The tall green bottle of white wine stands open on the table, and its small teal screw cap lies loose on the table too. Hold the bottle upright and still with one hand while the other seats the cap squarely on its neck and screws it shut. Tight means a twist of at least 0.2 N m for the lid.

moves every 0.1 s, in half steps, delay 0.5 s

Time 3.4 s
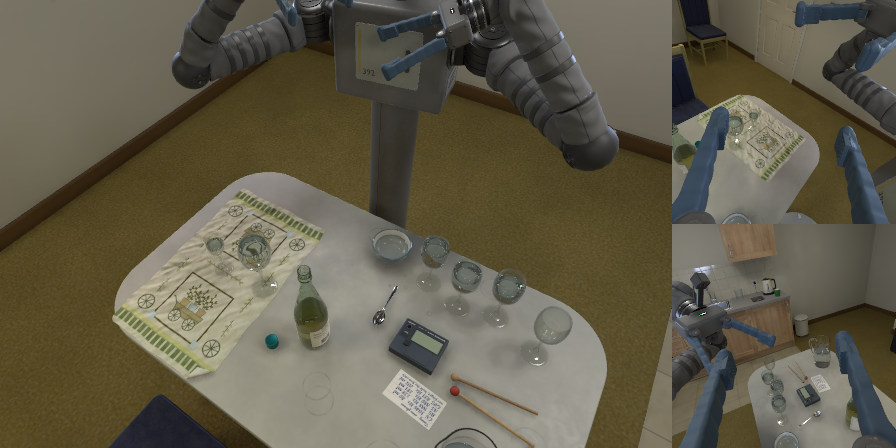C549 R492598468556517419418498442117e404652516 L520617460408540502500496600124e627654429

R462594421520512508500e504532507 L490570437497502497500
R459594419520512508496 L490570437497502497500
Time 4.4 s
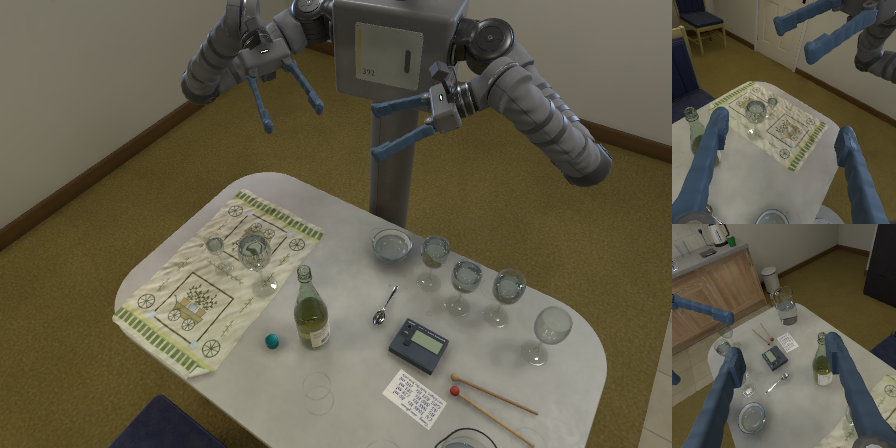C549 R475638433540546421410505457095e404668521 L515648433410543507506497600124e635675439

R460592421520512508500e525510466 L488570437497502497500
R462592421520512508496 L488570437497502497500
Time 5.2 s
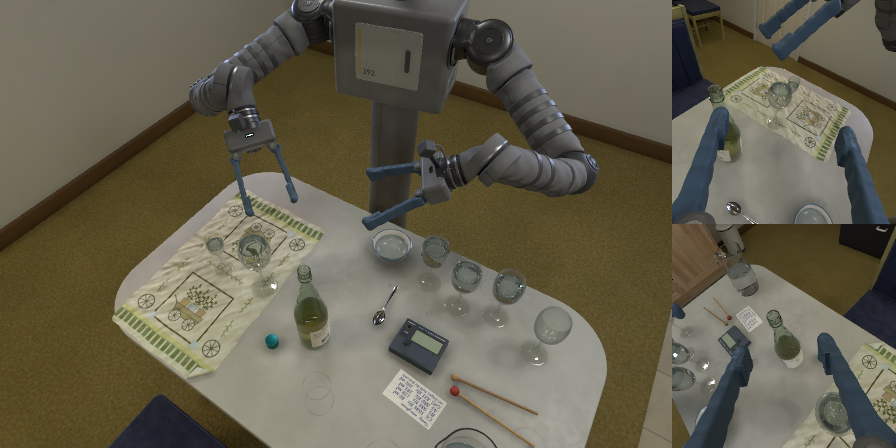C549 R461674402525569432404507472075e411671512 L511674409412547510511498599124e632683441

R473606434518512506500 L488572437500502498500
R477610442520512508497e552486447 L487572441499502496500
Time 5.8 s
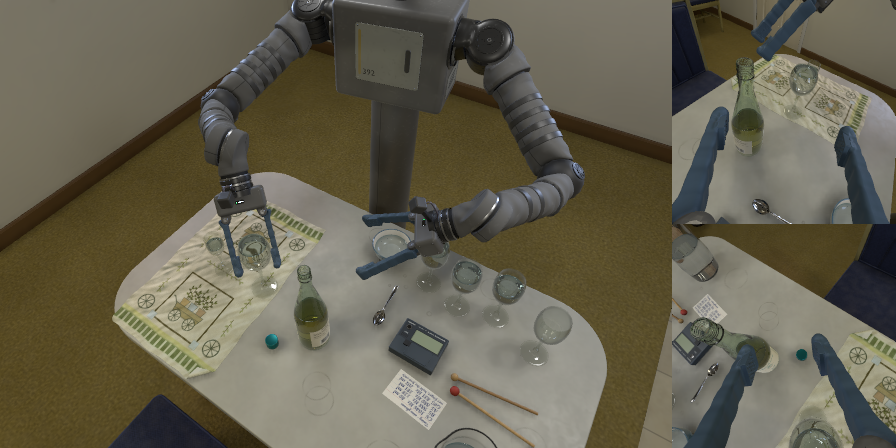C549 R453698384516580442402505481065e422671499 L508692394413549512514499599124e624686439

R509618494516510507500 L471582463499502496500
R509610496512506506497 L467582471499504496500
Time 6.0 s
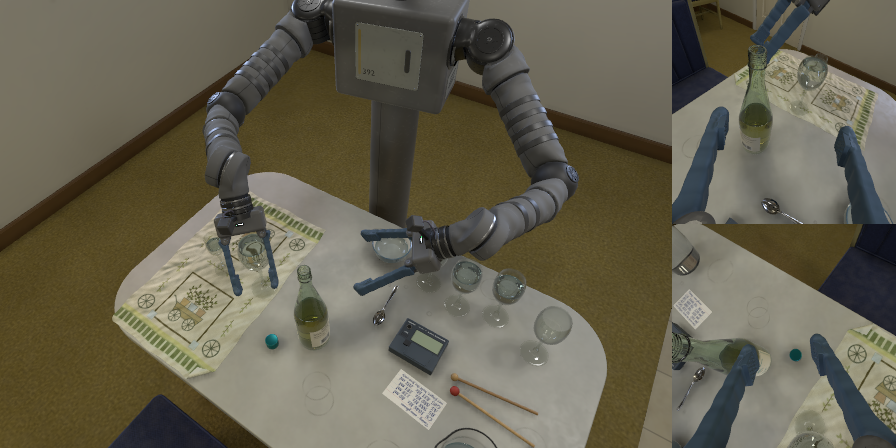C549 R451708380512584447401504484062e427670495 L507698389414549513514499599124e620687438

R508592498 L465574481
R506570499502502502500 L469560491497502497500
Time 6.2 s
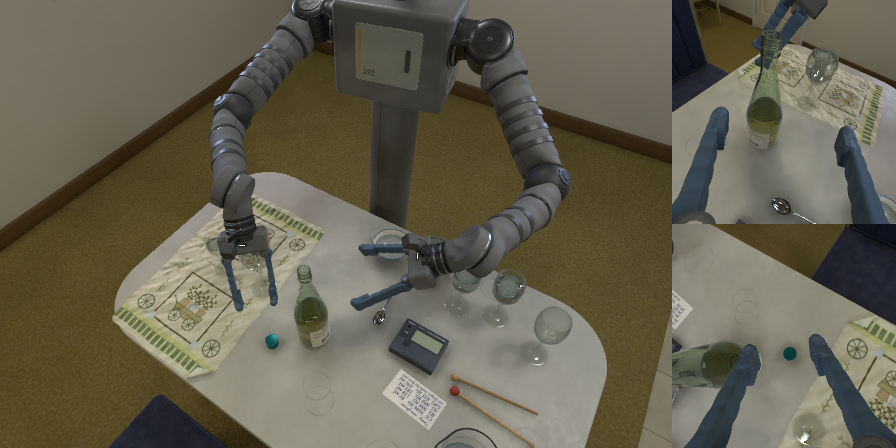C549 R451722377507589455400502490059e433669490 L505707383415550514516499599124e615687437

R502544500 L479540499
hold
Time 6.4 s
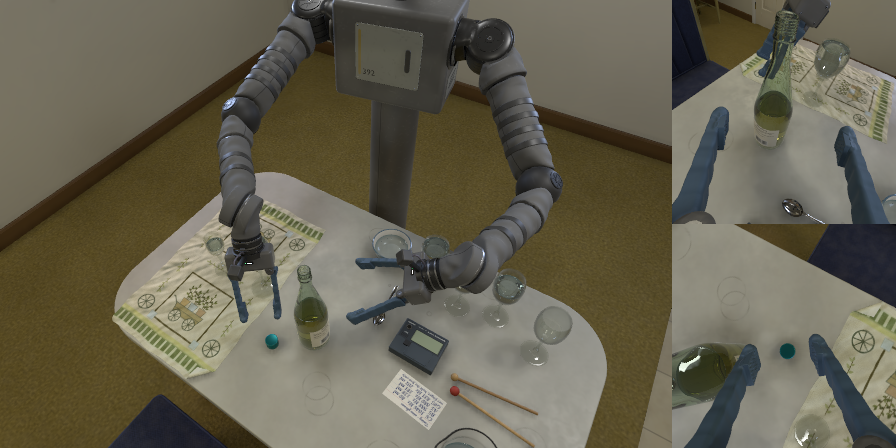C549 R452730377504591459400501493059e439670487 L503712381415551515517499599124e610688436

hold
L500502500
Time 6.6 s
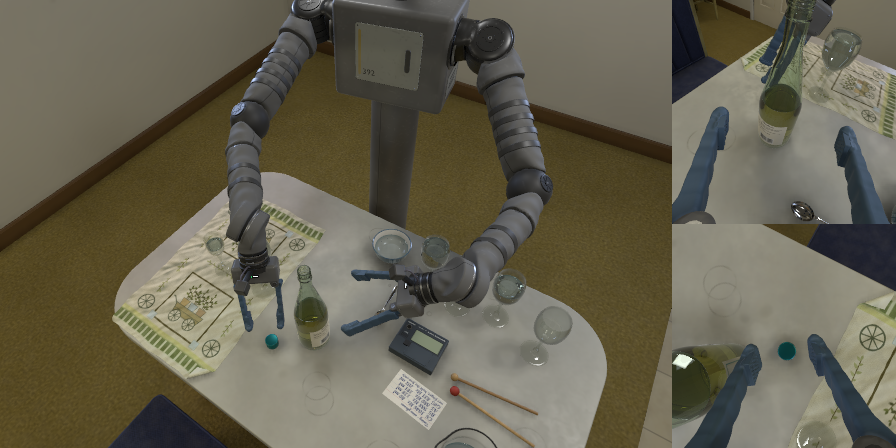C549 R452741377502592461400500494056e444672485 L499721379416552516519499598124e604689435

hold
R500500500 L500500500500500500476
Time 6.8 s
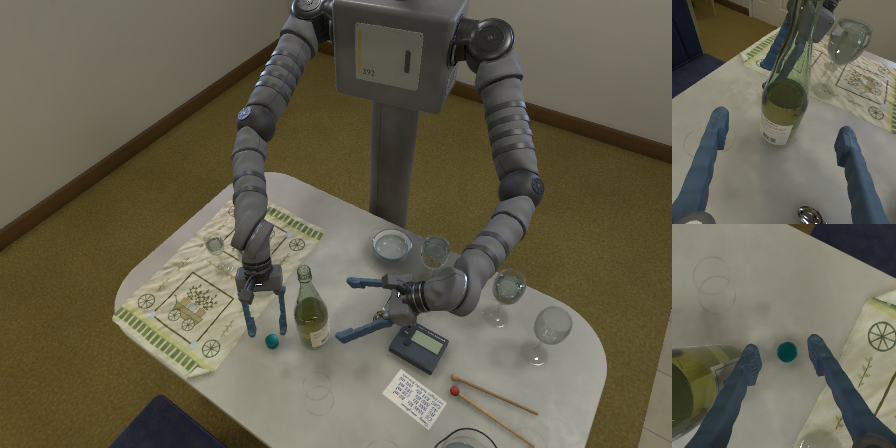C549 R453745377502592461400500494056e446674485 L497724378416552516519500598124e601690435

R500508500 L488506503
R500518500 L471518507
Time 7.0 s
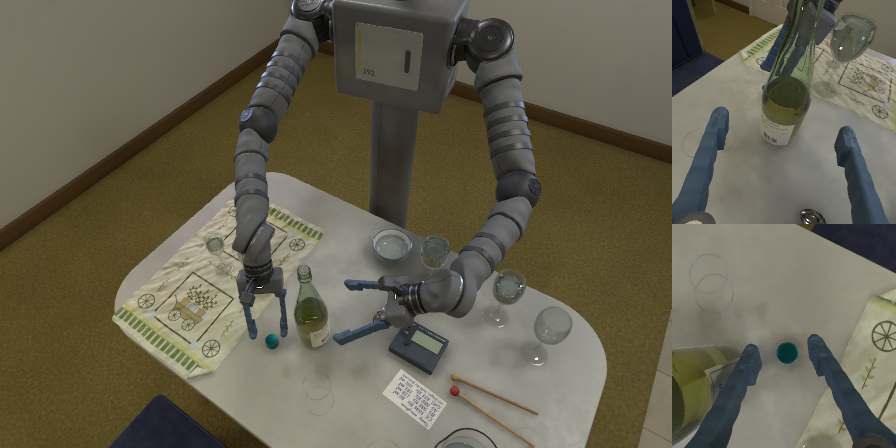C549 R453745377502592461400500494056e446674485 L497724378416553516519500598124e601690435

R498536502 L445536512
R499550504500500500497 L420550518e428520510
R499556504 L410556520
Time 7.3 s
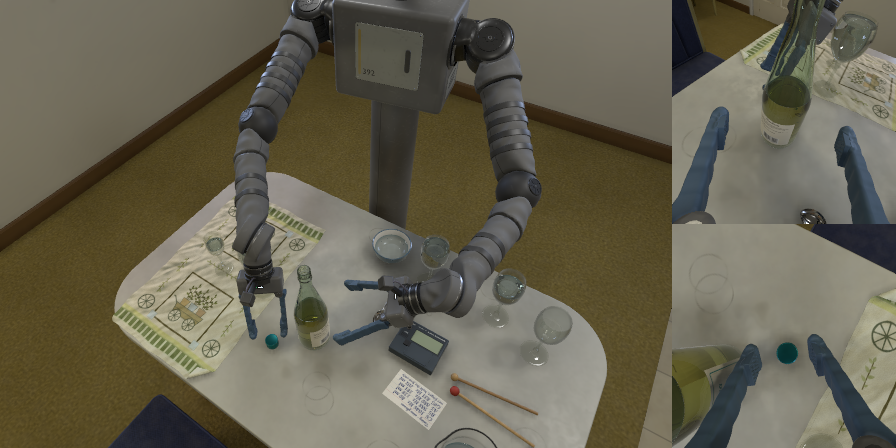C549 R453745377502592461400500495056e446674485 L497724378416553516518500598124e601690435

R500552502500500500496 L414552519
R498540500 L436542515
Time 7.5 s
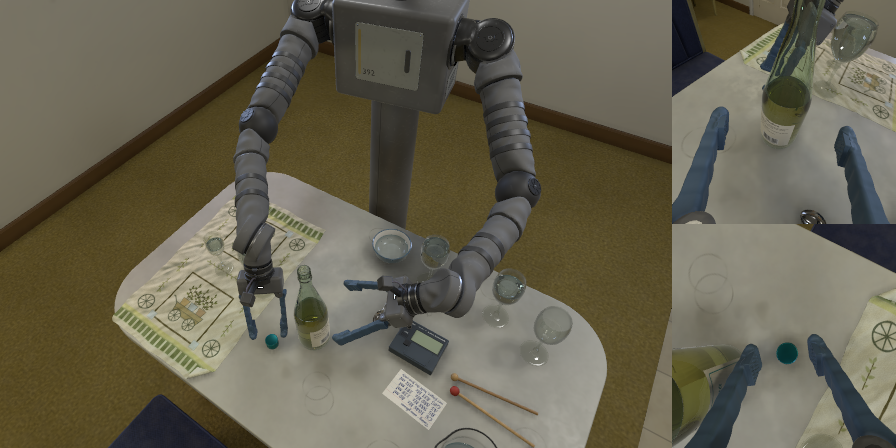C549 R453746377502592461400500495056e447675485 L495725379416553516519500598113e600690435

R500526500 L457528510
R498516500 L476516503
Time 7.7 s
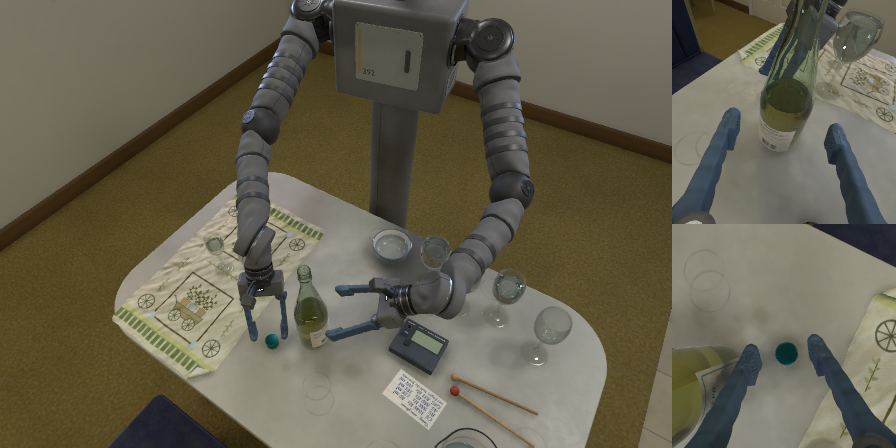C549 R452750377502592461400500495056e448676485 L489729380416553516519500598100e594692436

L488506501
R500504500
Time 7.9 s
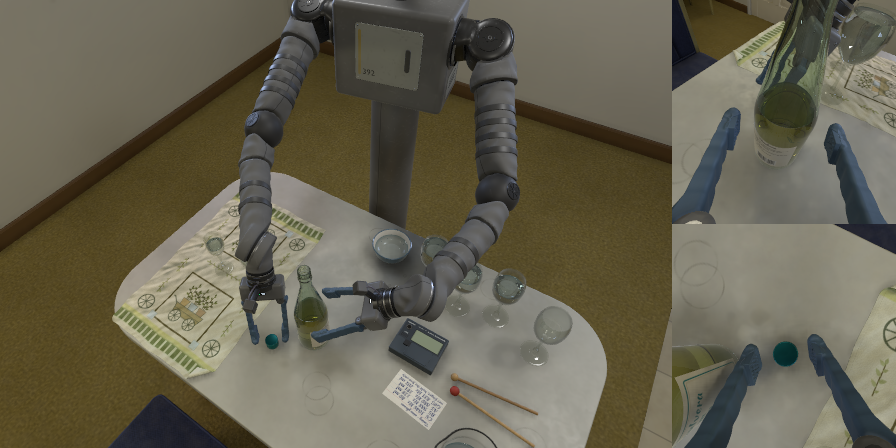C549 R452756377502592461400500495052e451678484 L479735382416552516519500598100e587693437

R502500500500500500460 L500500500500500498460
R502500500500500500460
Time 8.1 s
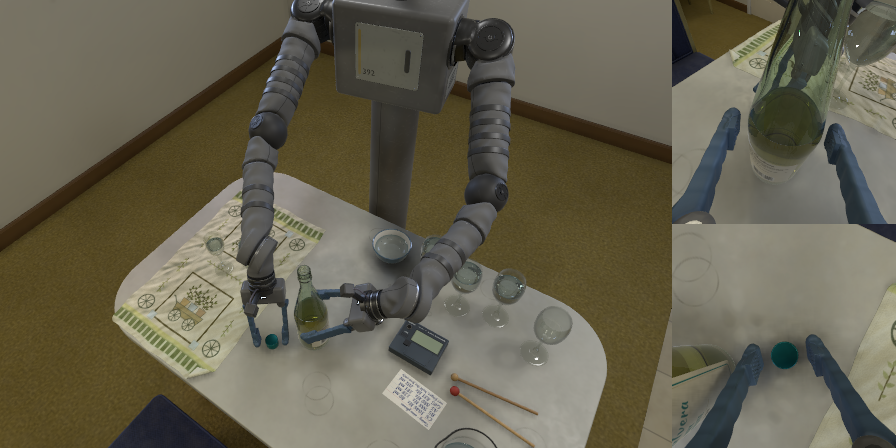C549 R452758377502592461400500495052e453678484 L476737383416553516519500598100e582694438

R500500500500500500460
hold
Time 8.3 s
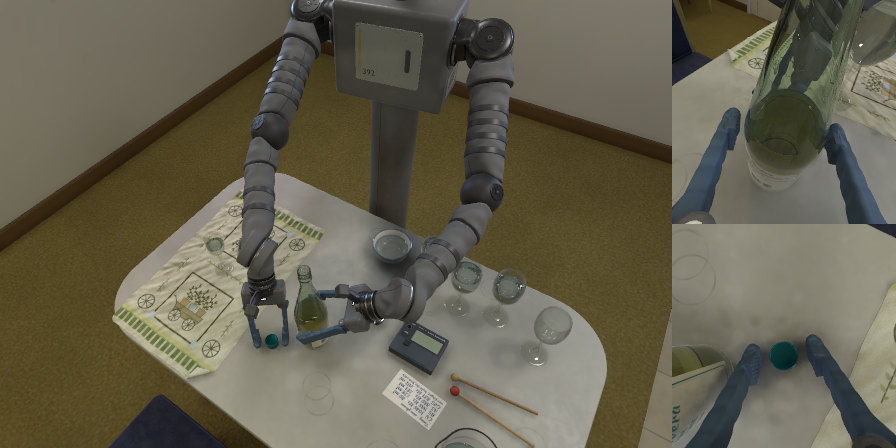C549 R452759377502592461400500495052e453679484 L475738383416553516519500598100e581693438

R500500500500500500460
R500500500500500500490
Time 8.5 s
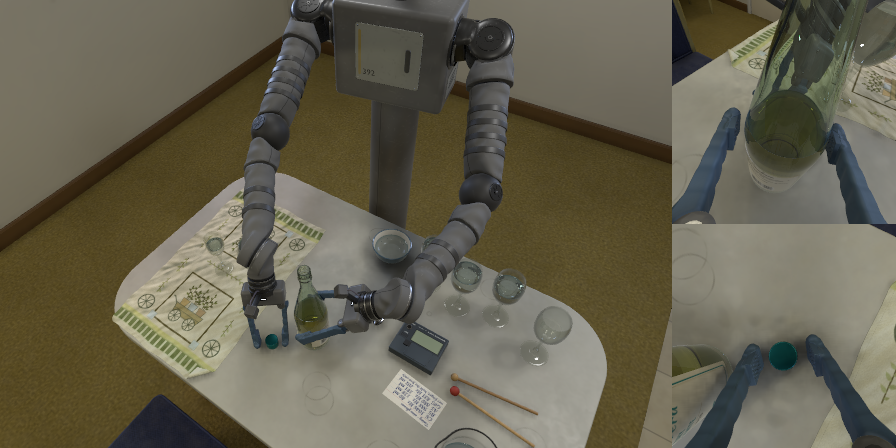C549 R452759377502592461400500495052e454679484 L475738383417553516519500598100e581693438

R500500500500500500490
R500500500500500500490
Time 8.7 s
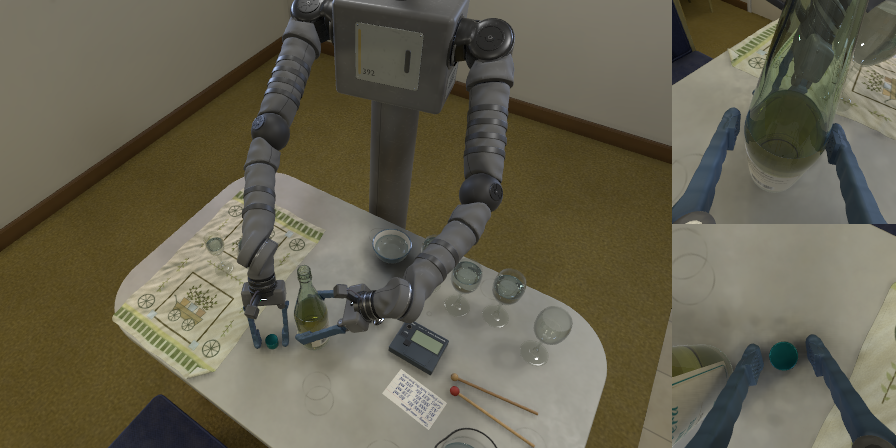C549 R452759377502592461400500495034e454679483 L475738383417553516519500598082e581693438

hold
hold
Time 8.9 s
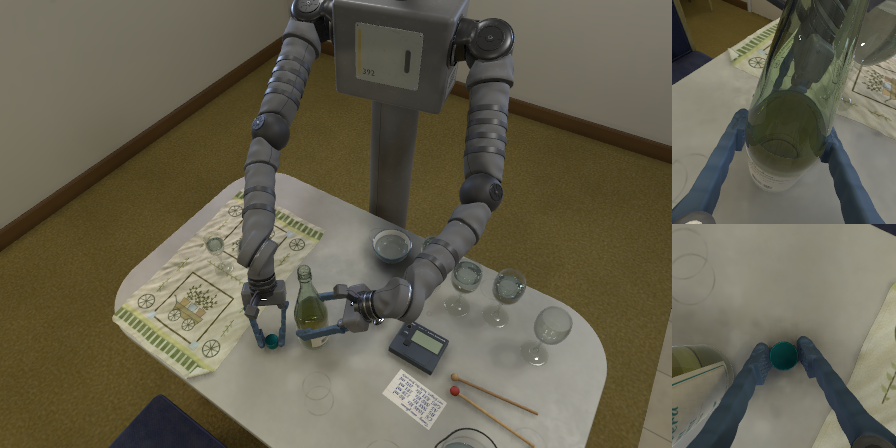C549 R452759377502592461400500495031e454679484 L475738383417553516519500598078e581693438

hold
hold
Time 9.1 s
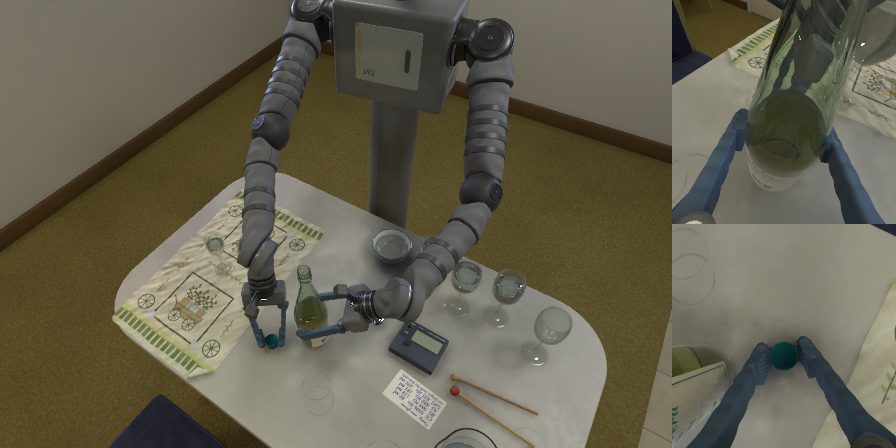C549 R452759377502592461400500495031e454679484 L475738383417553516519500598078e581693438

hold
R500478500
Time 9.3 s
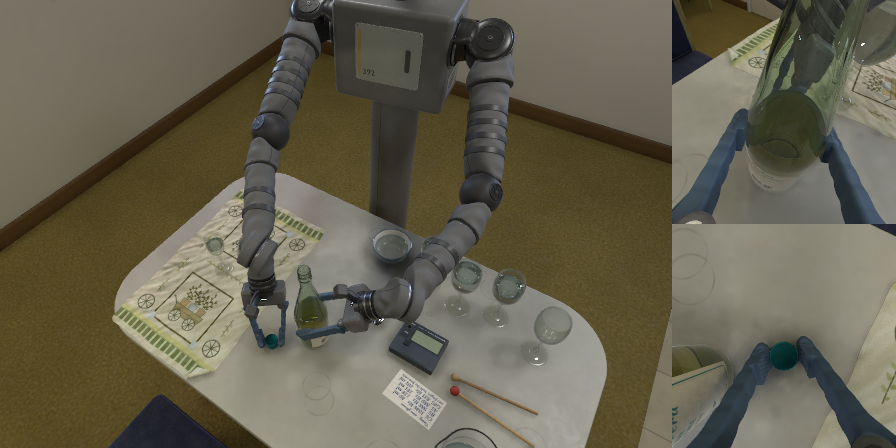C549 R452759377502592461400500495031e454679483 L475738383417553516519500598078e581693438

R500454500
R500422500500492500500
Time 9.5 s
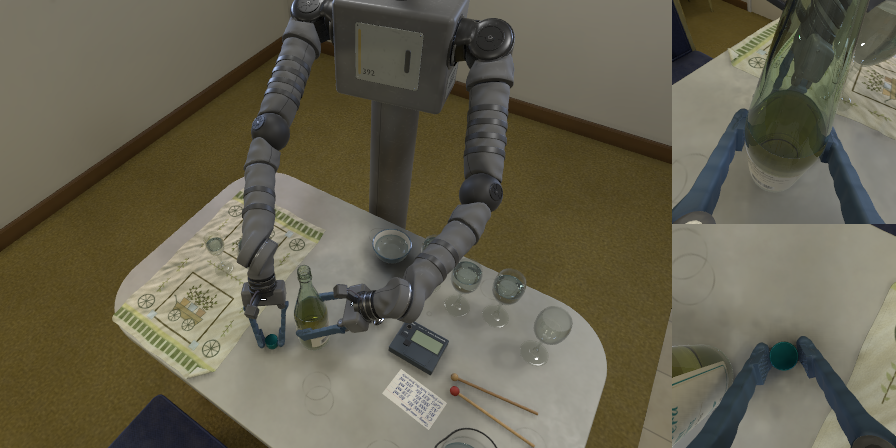C549 R452759377502592461400500495031e454679483 L475738383417553516519500598078e581693438

R500400500500486500500
R500384500500480500500
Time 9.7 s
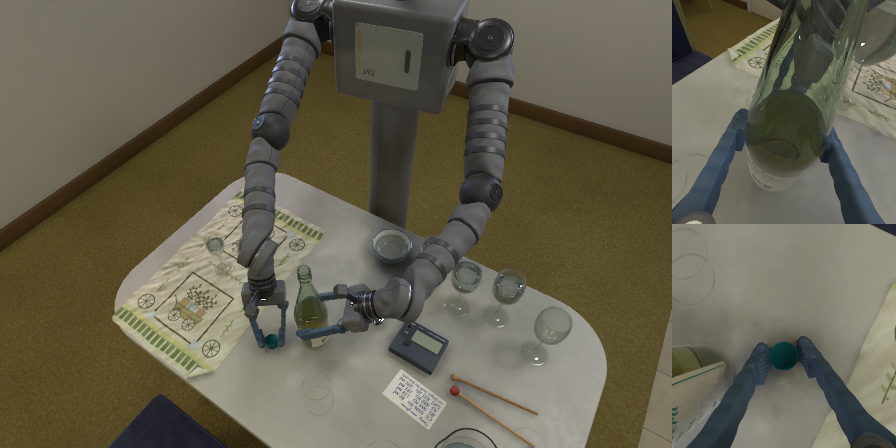C549 R452759377502592461400500495031e454679483 L475738383417553516519500598078e581693438

R500380502502476500500
R502380502502474498500
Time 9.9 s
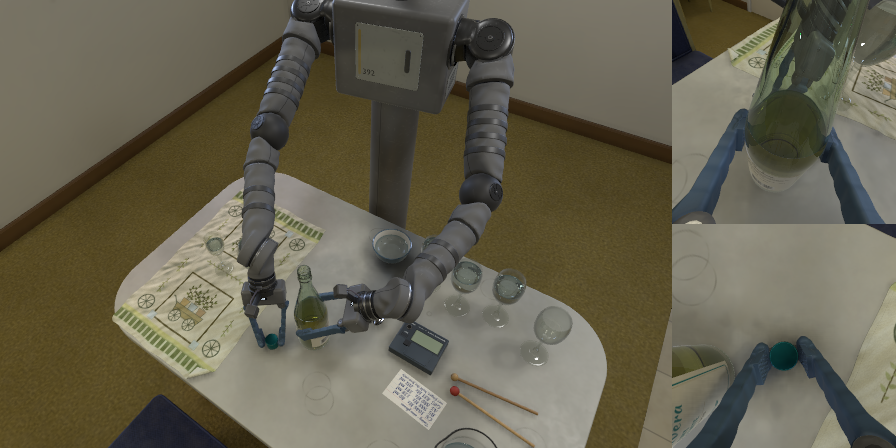C549 R452756377502592461400500495031e451678484 L475738383417553516519500598078e581693438

R502380502502474498500e474444496
R502380502500474500500
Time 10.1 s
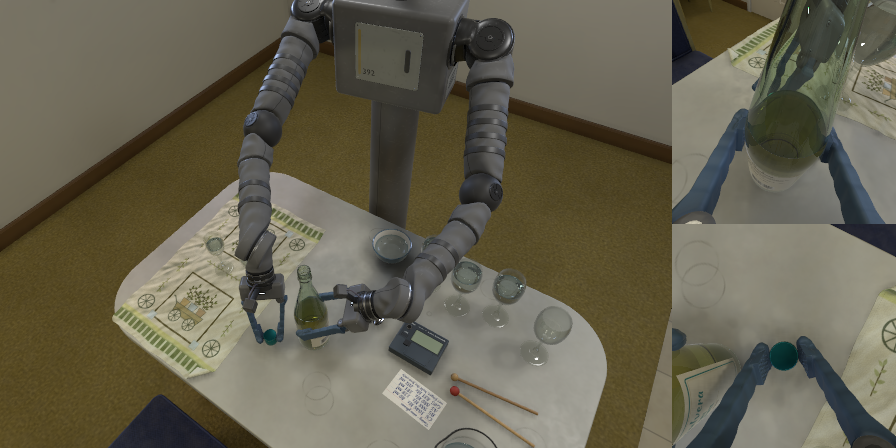C549 R452745377504592461401499490031e446675485 L475738383417553516519500598078e581693438

R502378500500474500500
R502378500500474500500
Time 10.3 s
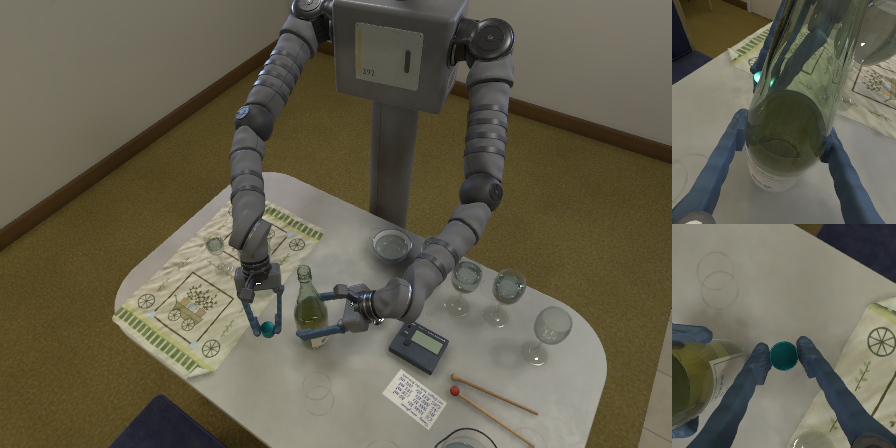C549 R452734377506592461402499482031e442671485 L475738383417553516519500598078e581693438

R500380500502474500500
R500380502502474500500
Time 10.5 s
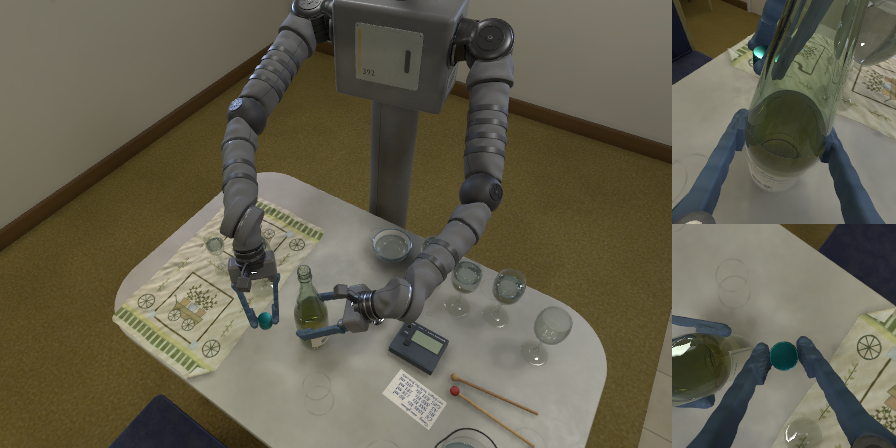C549 R453726377509592462403500476031e439665485 L475738383417553516519500598078e581693438

R505380503500474500500
R518382508500472500500
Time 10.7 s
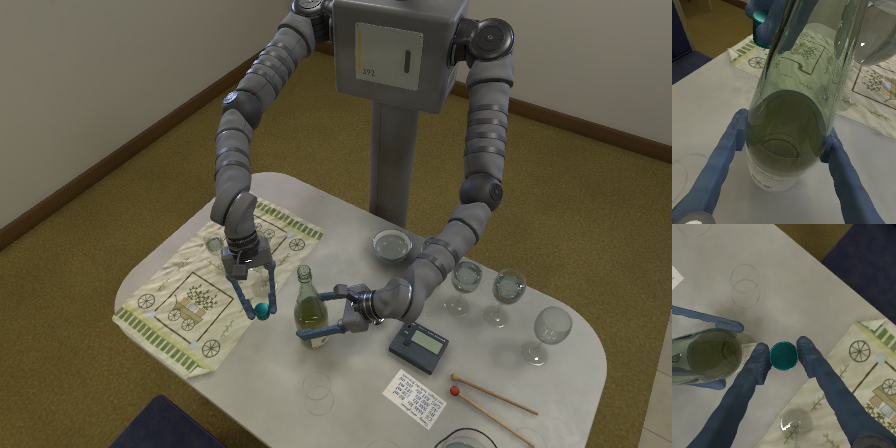C549 R453713377513592463406500467031e437660485 L475738383417553516519500598078e581693438

R534392515500470500500
R559416526500466500500
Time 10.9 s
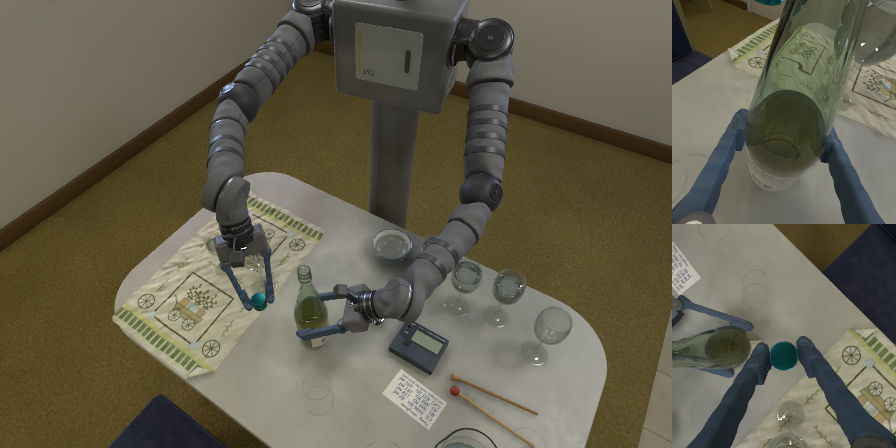C549 R453702377516592464409500459031e437654484 L475738383417553516519500598078e581693438

R580444535500466500500
R580474537502472500500e489504507
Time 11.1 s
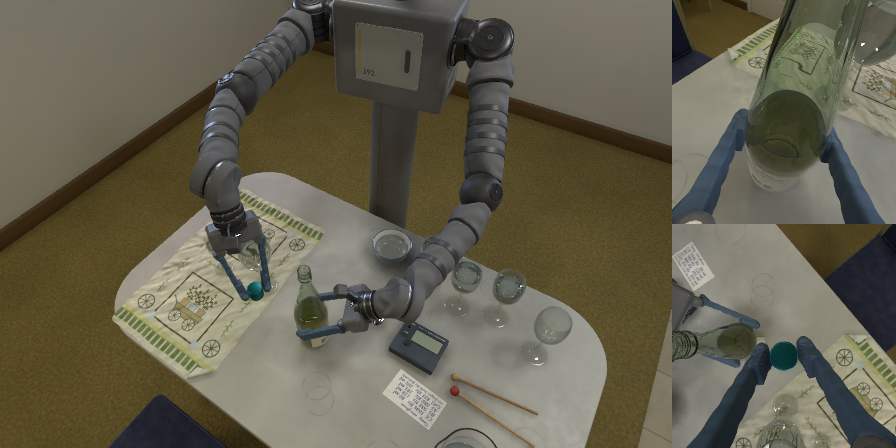C549 R453694377518592465411500454031e438646483 L475738383417553516519500598078e581693437

R567494532502480498500
R541504519
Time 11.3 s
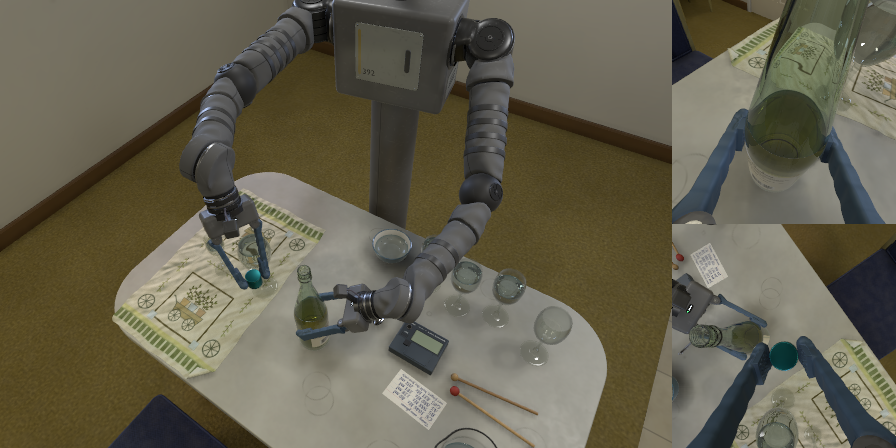C549 R457682379521592467417499444031e439640482 L475738383417553516519500598078e581693438

R518502508
hold
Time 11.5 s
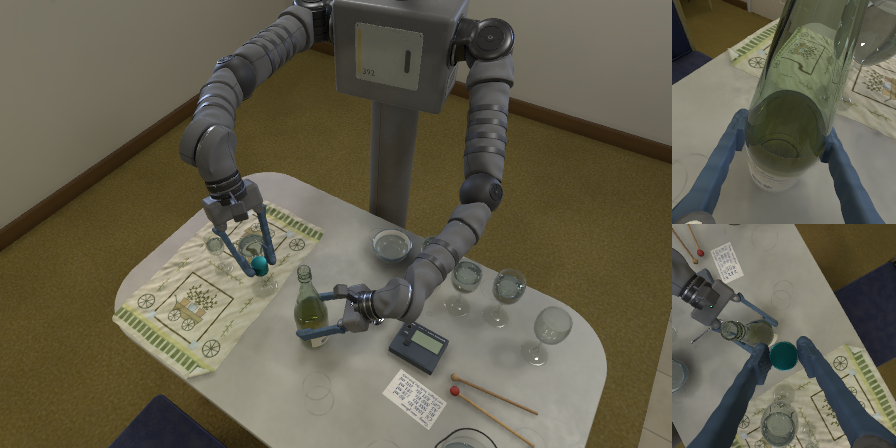C549 R462678381524592469422499437031e439637482 L475738383417553516519500598078e581693437

hold
hold
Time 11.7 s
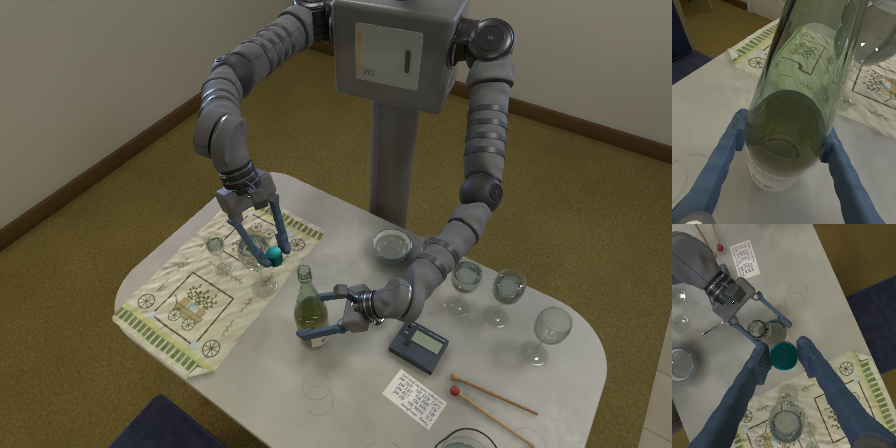C549 R469677385526592471427500431031e438639483 L475738383417553516519500598078e581693438

R524504490
R545510482
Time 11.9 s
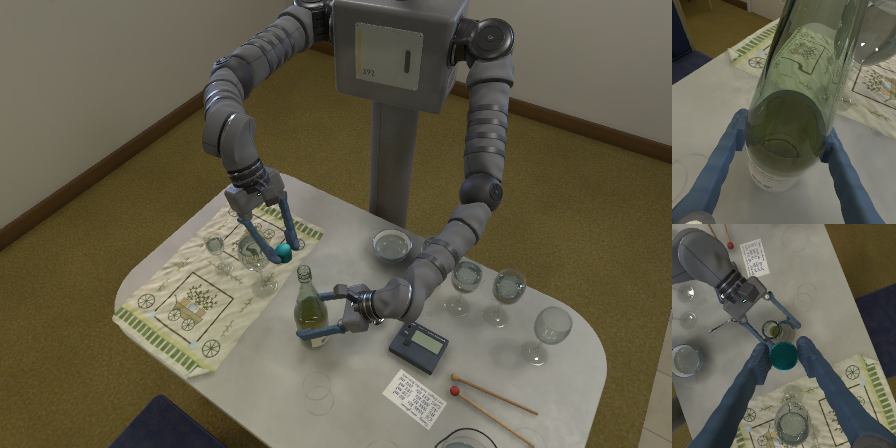C549 R471677386527592472428500431031e437639483 L475738383417553516519500598078e581693437

R550518478
R539524481
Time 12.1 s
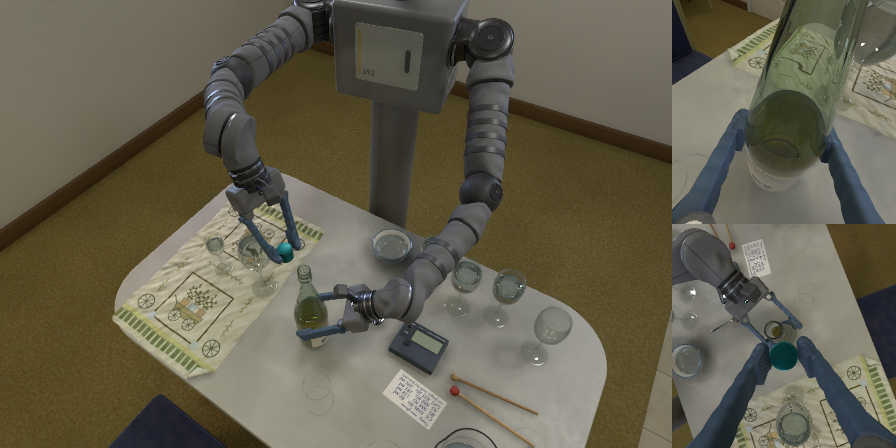C549 R471677386527592472428500431031e437639483 L475738383417553516519500598078e581693438

R520528489
R511528495
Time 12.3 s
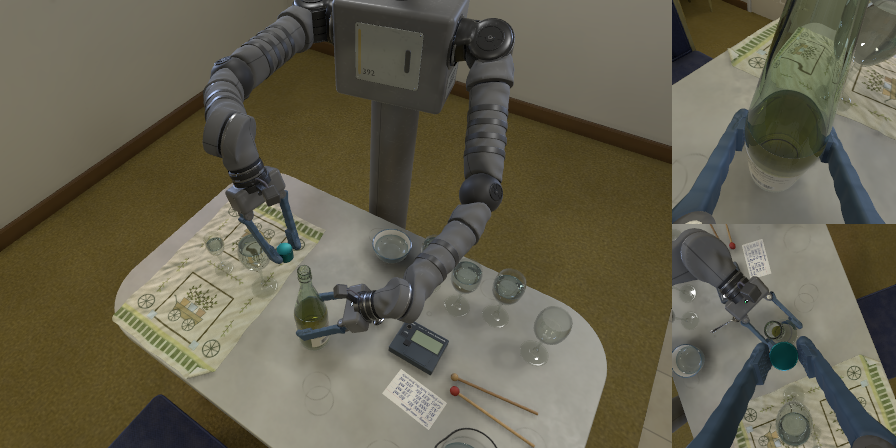C549 R473678385528592472428501431031e438639483 L475738383417553516519500598078e581693438

R502522500
R498518500
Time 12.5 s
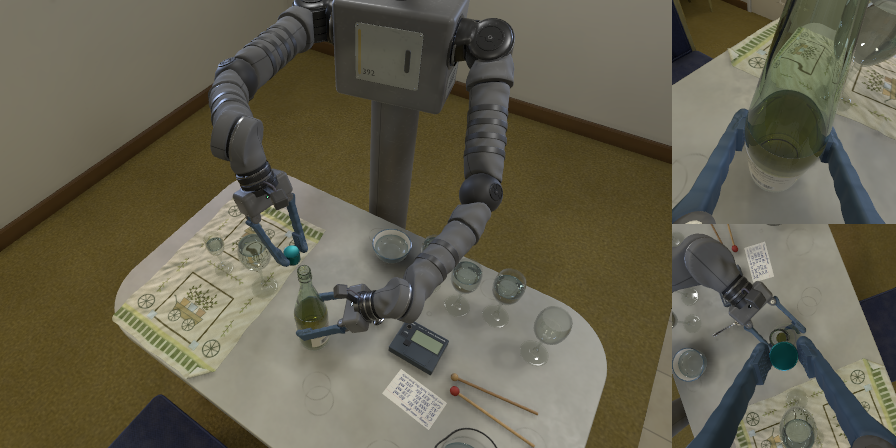C549 R477679383527592472428501431031e442640481 L475738383417553516519500598078e581693438

R500514500
R500512500
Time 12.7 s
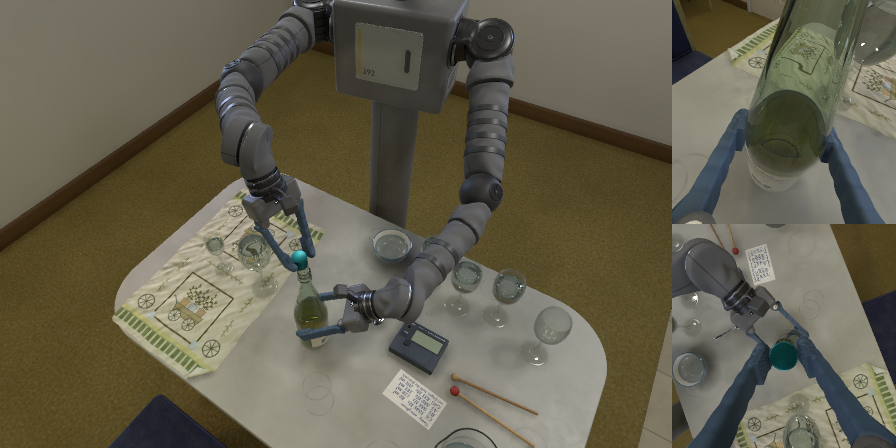C549 R479682382527592472428500431031e444641480 L475738383417553516519500598078e581693438

R500508500
hold
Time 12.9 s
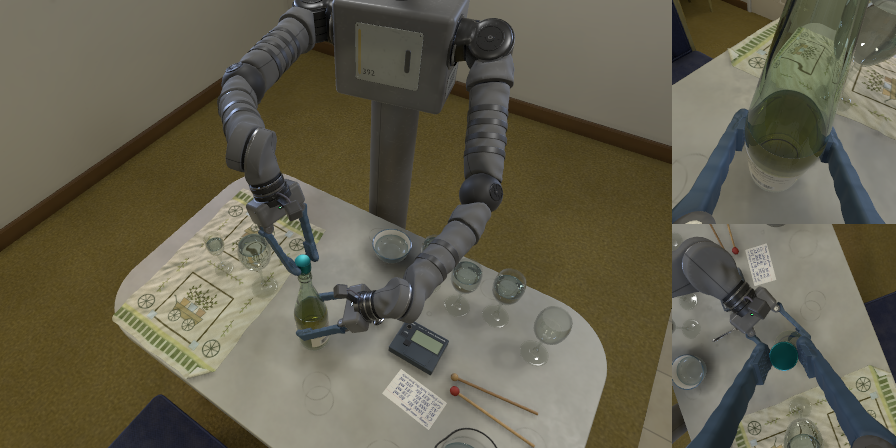C549 R479684382527592472428500431031e444642480 L475738383417553516519500598078e581693438

hold
hold
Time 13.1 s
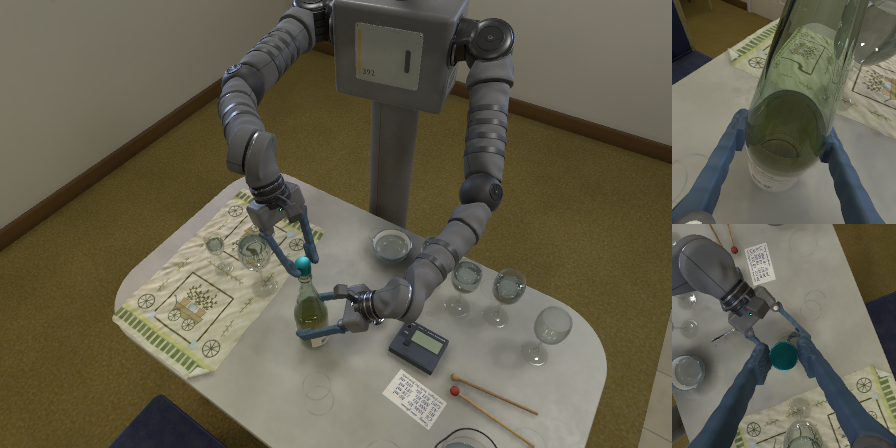C549 R479685382527592472428500431031e443643480 L475738383417553516519500598078e581693438

R500506500
R500514500
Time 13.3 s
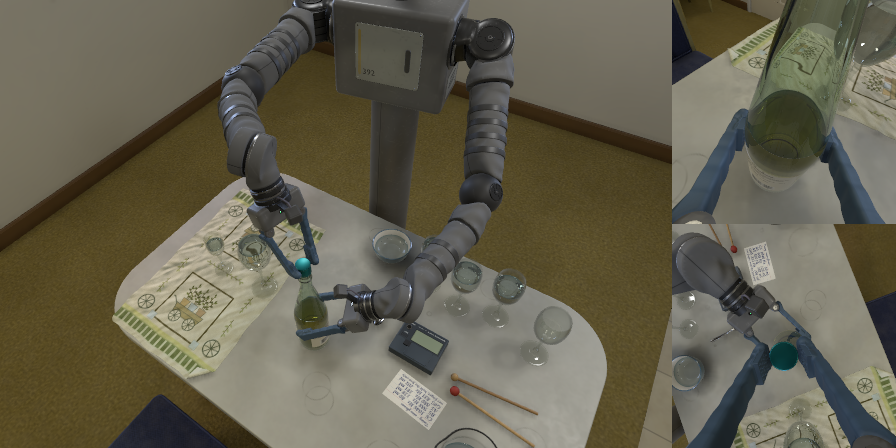C549 R479686382527592472428500431031e443644480 L475738383417553516519500598078e581693438

R500520500
R500520500
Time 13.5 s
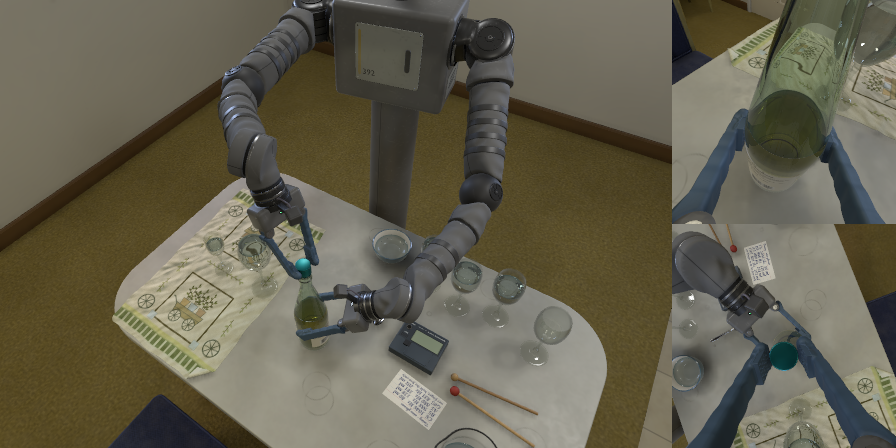C549 R479686382527592472428500431031e443644480 L475738383417553516519500598078e581693438

R500516500
R500510500500504500500
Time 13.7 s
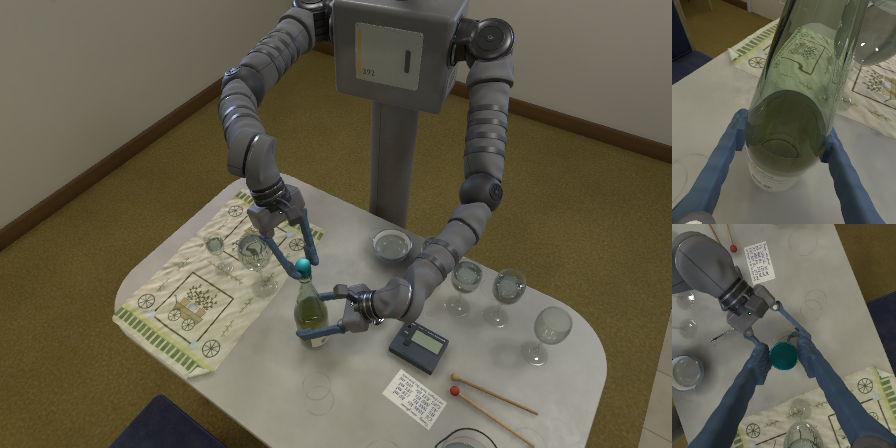C549 R479686382527592472428500431031e443644480 L475738383417553516519500598078e581693438

R500506500500522500500
R500506500500548500500
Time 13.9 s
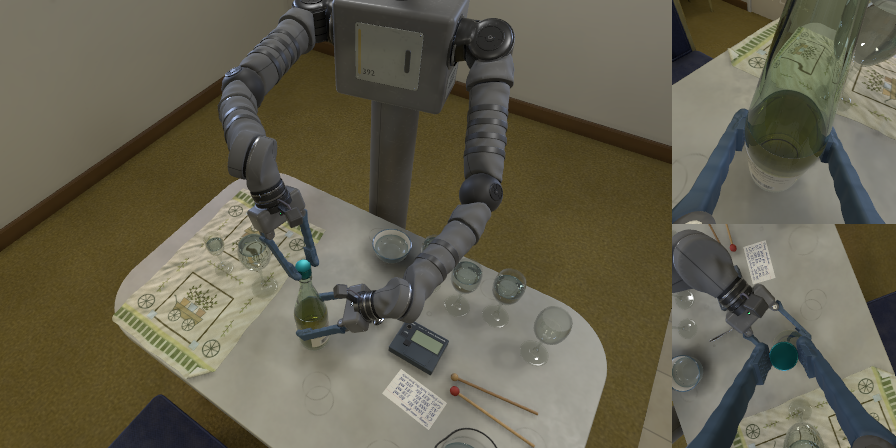C549 R479688382527592472428500431031e443645480 L475738383417553516519500598078e581693438

R498506498500576500500
R498506498500596500500e497518503
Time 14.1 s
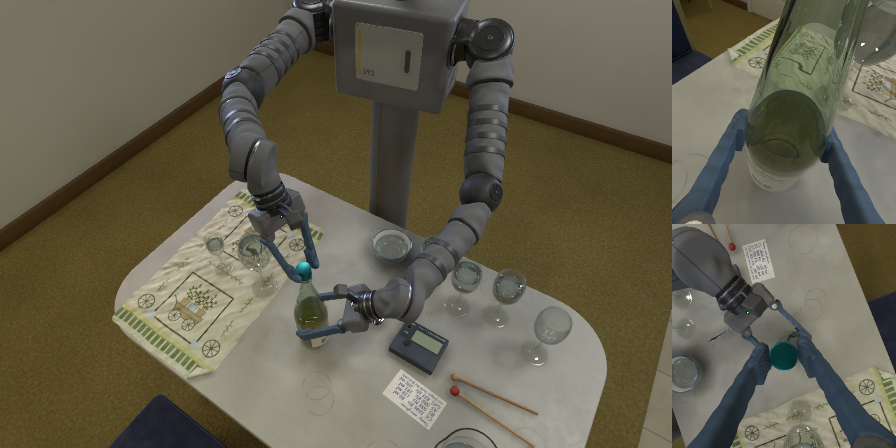C549 R479689382527592472428500431031e443646480 L475738383417553516519500598078e581693437

R498506498500608500500e511498495
R498506500500614500500e526470486
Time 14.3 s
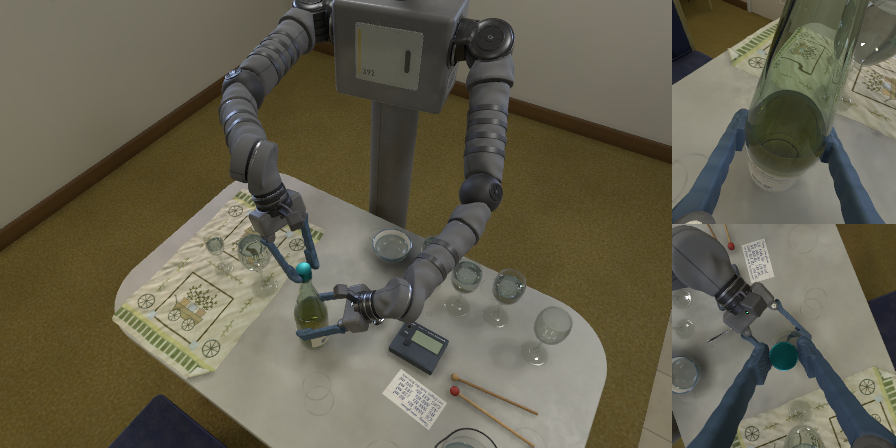C549 R479689382525592470423500436031e442646480 L475738383417553516519500598078e581693438

R498506500500614500500e543446480
R496508501500614500500e564438473
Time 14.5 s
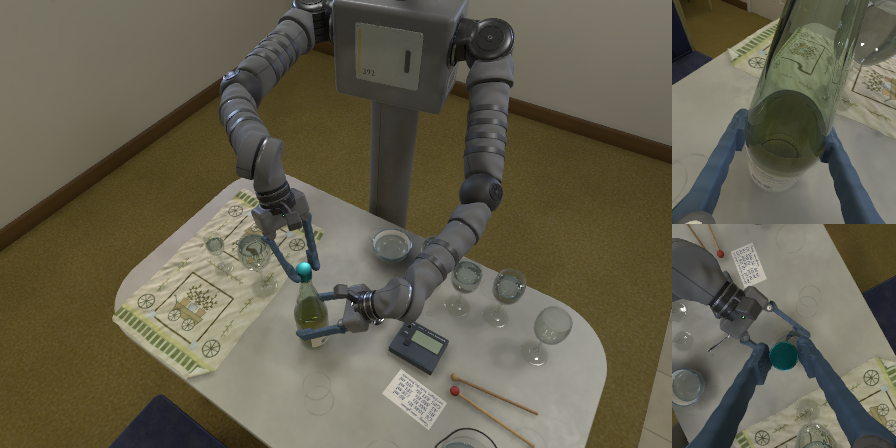C549 R479689382517592465410500457031e441647481 L475738383417553516519500598078e581693438

R496508501500616500500e587444468
R497508503500612500500e606452468
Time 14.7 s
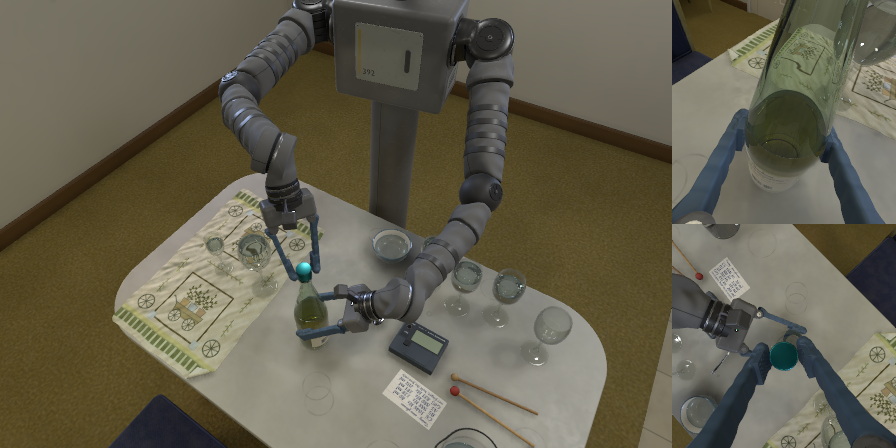C549 R479689382504592461401500488031e441648481 L475738383417553516519500598078e581693438

R498506502500592500500e601468473
R498506502500568500519
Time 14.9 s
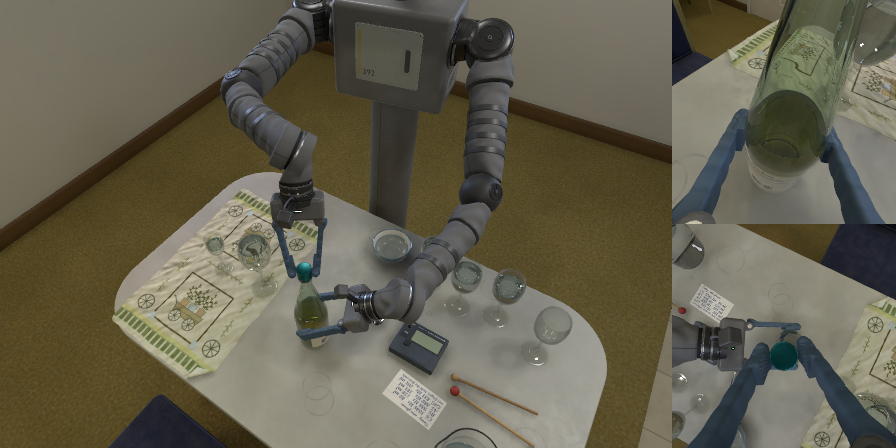C549 R479689382491592462403500522031e444643480 L475738383416553516519500598078e581693438

R498506502500540500500
hold
